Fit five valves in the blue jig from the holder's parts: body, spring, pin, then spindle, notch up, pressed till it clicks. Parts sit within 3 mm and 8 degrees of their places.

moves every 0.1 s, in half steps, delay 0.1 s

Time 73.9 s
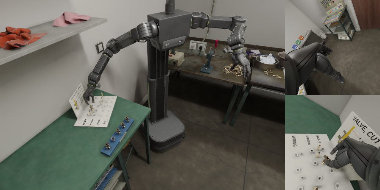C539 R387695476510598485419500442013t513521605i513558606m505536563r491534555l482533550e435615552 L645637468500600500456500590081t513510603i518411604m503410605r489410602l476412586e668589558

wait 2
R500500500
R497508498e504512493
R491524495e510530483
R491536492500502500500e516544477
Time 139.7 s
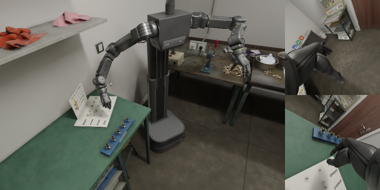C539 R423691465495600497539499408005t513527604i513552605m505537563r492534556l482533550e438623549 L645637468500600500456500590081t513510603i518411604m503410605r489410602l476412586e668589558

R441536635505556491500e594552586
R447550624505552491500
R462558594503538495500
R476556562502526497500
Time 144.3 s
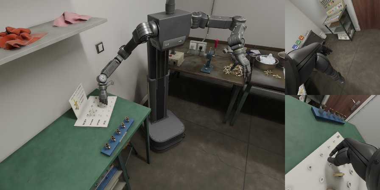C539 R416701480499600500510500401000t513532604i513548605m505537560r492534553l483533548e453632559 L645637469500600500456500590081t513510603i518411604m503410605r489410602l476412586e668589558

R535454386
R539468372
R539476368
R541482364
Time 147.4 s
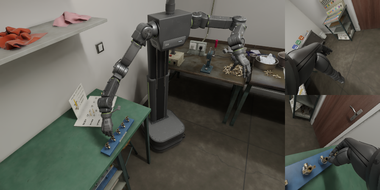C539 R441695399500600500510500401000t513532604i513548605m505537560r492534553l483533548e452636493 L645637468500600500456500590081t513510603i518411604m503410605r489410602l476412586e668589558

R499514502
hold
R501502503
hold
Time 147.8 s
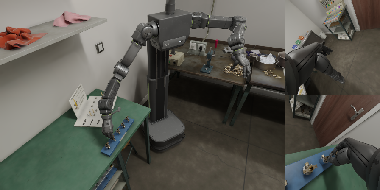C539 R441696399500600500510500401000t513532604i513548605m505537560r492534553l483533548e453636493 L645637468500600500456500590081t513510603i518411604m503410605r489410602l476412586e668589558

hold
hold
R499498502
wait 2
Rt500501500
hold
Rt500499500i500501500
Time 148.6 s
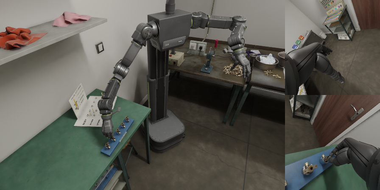C539 R441696399500600500510500401000t513532604i513548605m505537560r492534553l483533548e453636492 L645637468500600500456500590081t513510603i518411604m503410605r489410602l476412586e668589558

Rt500499500i500502500
Rt500498500i500503500
Rt500498500
Rt500497500m500500501r500500501l500500501
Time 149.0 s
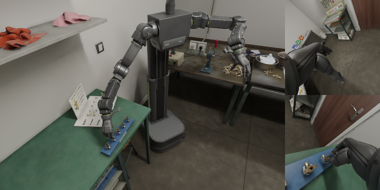C539 R441696399500600500510500401001t512530604i514550605m505537560r492534553l483533548e453636492 L645637468500600500456500590081t513510603i518411604m503410605r489410602l476412586e668589558

Rt500497500i499501500m500500502
Ri499501500r500500502
Rl500500501
Rt500499500m500500501l500500501
Rr500499501
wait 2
R499476506
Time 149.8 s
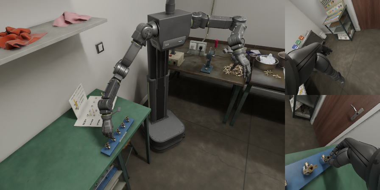C539 R441696399500600500510500401005t512527604i513552605m506537562r492533556l482533550e453636492 L645637468500600500456500590081t513510603i518411604m503410605r489410602l476412586e668589558

R493454512500502500500
R475444539500510500500
R457448570500516500500e465504577
R440466601500524500500
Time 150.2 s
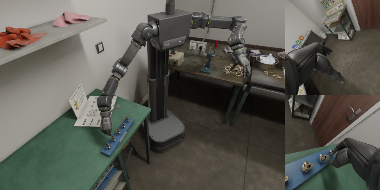C539 R437689405500600500505500400005t512527604i513552605m506537562r492533556l482533550e449636499 L645637468500600500456500590081t513510603i518411604m503410605r489410602l476412586e668589558

R427482619500528500500
R419498629500532500500
R417508632500532500500
R417514632500534500500
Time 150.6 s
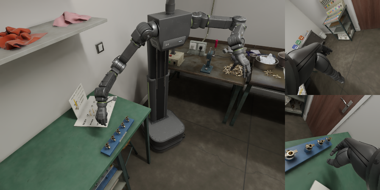C539 R426688422500600500491500400005t512527604i513552605m505537562r492533556l482533550e446638517 L645637469500600500456500590081t513510603i518411604m503410605r489410602l476412586e668589558

R417518632500534500500
R416522634500534500500
R417528632502532501500
R420540627502530501500
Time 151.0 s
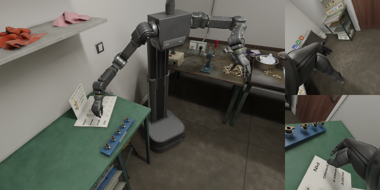C539 R413691442500600499473499404005t512527604i513552605m505537562r492533556l482533550e447638533 L645637468500600500456500590081t513510603i518411604m503410605r489410602l476412586e668589558

R426550617502528501500
R444556590500522500500
R462554561500516500500
R480540535
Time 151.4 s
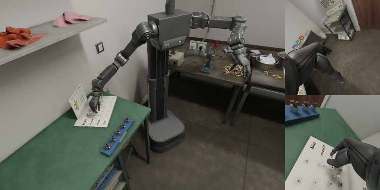C539 R404699458500600500461500408005t512527604i513552605m505537562r492533556l482533550e450639541 L645637468500600500456500590081t513510603i518411604m503410605r489410602l476412586e668589558

hold
hold
hold
hold
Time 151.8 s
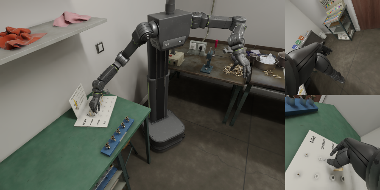C539 R403702460500600500459500409005t512527604i513552605m505537562r492533556l482533550e450639541 L645637468500600500456500590081t513510603i518411604m503410605r489410602l476412586e668589558

hold
R500516500
R500532500
R500542500
R499540502
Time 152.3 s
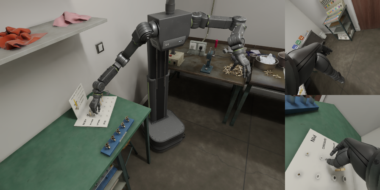C539 R403707459500600500459500409005t512527604i513552605m505537562r492533556l482533550e451640539 L645637468500600500456500590081t513510603i518411604m503410605r489410602l476412586e668589558

R499528502
hold
hold
R501500503
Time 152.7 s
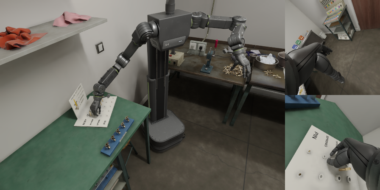C539 R402710459500600500459500409005t512527604i513552605m505537562r492533556l482533550e451641538 L645637468500600500456500590081t513510603i518411604m503410605r489410602l476412586e668589558

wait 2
Rt500504500i500497500
hold
Ri500497500
Rt501500500i500499500
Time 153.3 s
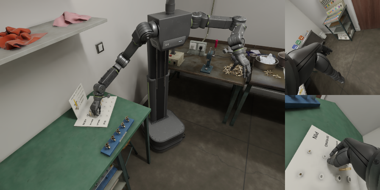C539 R403710459500600500459500409001t512530604i513549605m505537562r492533556l482533550e451641538 L645637468500600500456500590081t513510603i518411604m503410605r489410602l476412586e668589558

Rt500501500i500499500m500500499r500500499l500500499
Rt500499500i500500501m499500500l500500501
Rt500501500i500499500m500500499l500500499
Rm500500501l500500501
Rt500502500i500497499
Rm500500499r500501499l500500499
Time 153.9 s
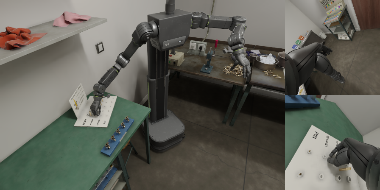C539 R403710459500600500459500409000t513531604i513548605m505537562r492533555l482533550e451641538 L645637468500600500456500590081t513510603i518411604m503410605r489410602l476412586e668589558

hold
Rm500500498r500500499
Rr500500499
Rt500502499m500500499
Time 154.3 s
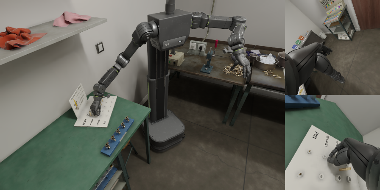C539 R403710459500600500459500409000t513531604i514547605m505537561r492534554l482533549e451641538 L645637468500600500456500590081t513510603i518411604m503410605r489410602l476412586e668589558

hold
Ri500498500
Rl500500499
R500488500
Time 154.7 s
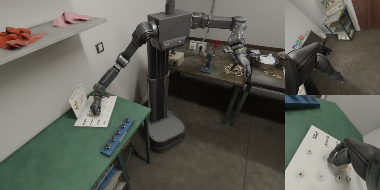C539 R403710459500600500459500409000t513531604i513547606m505537560r492534553l482533548e451641538 L645637468500600500456500590081t513510603i518411604m503410605r489410602l476412586e668589558

R501468498
R508448482
R520436456
R534438425
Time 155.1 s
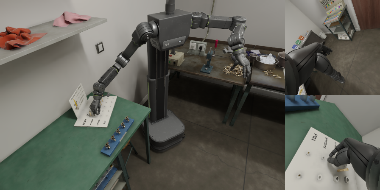C539 R404704457500600500459500409000t513531604i513547606m505537560r492534553l482533548e450640539 L645637468500600500456500590081t513510603i518411604m503410605r489410602l476412586e668589558

R544448399
R551462384
R554470374
R557478373
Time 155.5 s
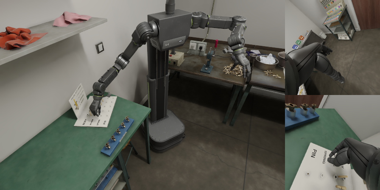C539 R410697442500600500459500409000t513531604i513547606m505537560r492534553l482533548e450642528 L645637468500600500456500590081t513510603i518411604m503410605r489410602l476412586e668589558

R558480372
R558482372
R556484371
R558486372
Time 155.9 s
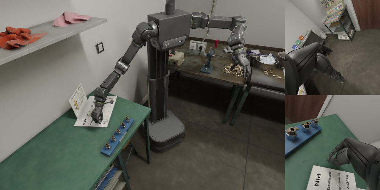C539 R420695419500600500459500409000t513531604i513547606m505537560r492534553l482533548e453643511 L645637468500600500456500590081t513510603i518411604m503410605r489410602l476412586e668589558

R556484371
R555484372
R556484375
R549486390
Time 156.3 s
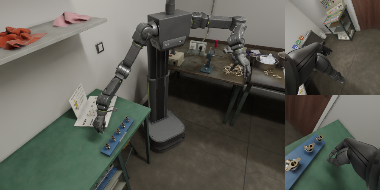C539 R429693398500600500459500409000t513531604i513547606m505537560r492534553l482533548e458640491 L645637468500600500456500590081t513510603i518411604m503410605r489410602l476412586e668589558

R539486412
R528490440
hold
hold
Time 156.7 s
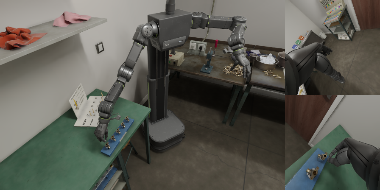C539 R433692387500600500459500409000t513531604i513547606m505537560r492534553l482533548e463634479 L645637468500600500456500590081t513510603i518411604m503410605r489410602l476412586e668589558

hold
hold
R501498503
hold
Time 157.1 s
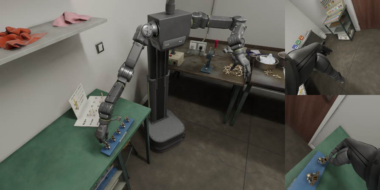C539 R434692386500600500459500409000t513531604i513547606m505537560r492534553l482533548e463634478 L645637468500600500456500590081t513510603i518411604m503410605r489410602l476412586e668589558

R501504503
R501516503
R501524503
R501524503
R501518503
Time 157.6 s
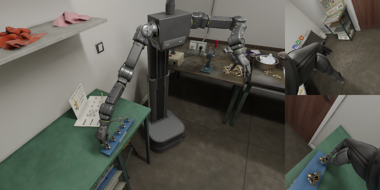C539 R434695386500600500459500409000t513531604i513547606m505537560r492534553l482533548e464634477 L645637468500600500456500590081t513510603i518411604m503410605r489410602l476412586e668589558

hold
R501504503
hold
hold
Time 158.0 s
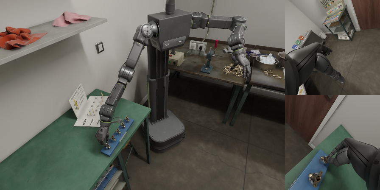C539 R434696386500600500459500409000t513531604i513547606m505537560r492534553l482533548e465634477 L645637468500600500456500590081t513510603i518411604m503410605r489410602l476412586e668589558

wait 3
R500498504
Rt500501500
Ri500499500
Rt500499500i500501500
Rt500499500i500502500
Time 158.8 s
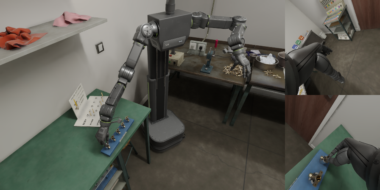C539 R434696386500600500459500409000t513531604i513547606m505537560r492534553l482533548e465634477 L645637468500600500456500590081t513510603i518411604m503410605r489410602l476412586e668589558

Rt500498500i500502500
Rt500497500i499503500
Ri499504500m500500501r500500501l500500501
Rm500500502
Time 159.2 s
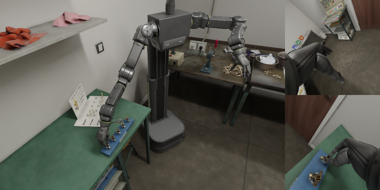C539 R434696386500600500459500409003t512528604i513550606m505537560r492534553l482533548e465634477 L645637468500600500456500590081t513510603i518411604m503410605r489410602l476412586e668589558

Rt500499500r500500502l500500502
hold
Rm500500501
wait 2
R500476504
R498456511
